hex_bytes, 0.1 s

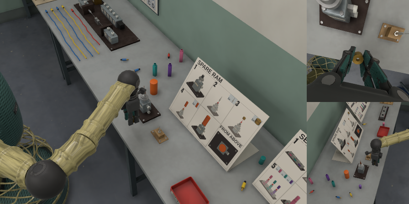R -99 1051 866, 0 100 0, 46 0 -89, 25. Base. Camera 1130, 0 74 68, 100 0 0

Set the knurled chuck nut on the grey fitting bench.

7FB8018B28007FE824D4C800800800
